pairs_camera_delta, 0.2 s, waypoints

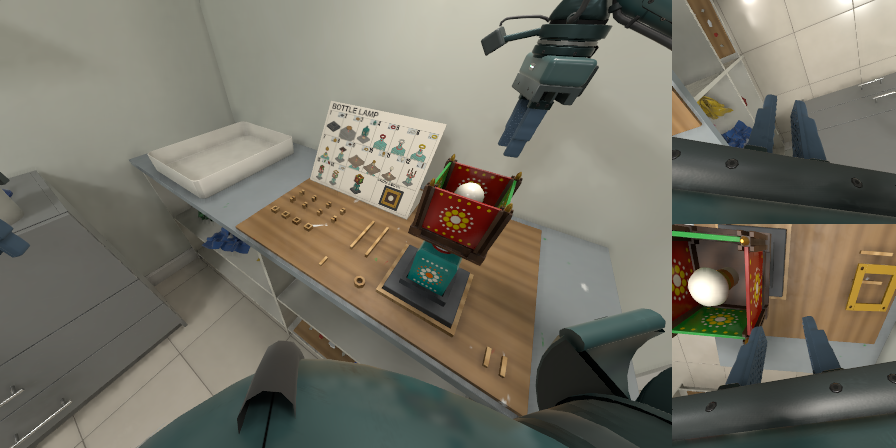R 297 -136 380, -3 75 66, 33 -62 72, 38. L -424 31 282, 0 73 68, -94 24 -26, 16. Base. Head -12 43. Camera 508, 0 -73 -68

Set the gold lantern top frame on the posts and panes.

R: position x=+13 y=-1 z=+48 rotation rx=-0.8 ry=+2.1 rz=+1.9 grip=-2 | L: position x=+0 y=+0 z=+0
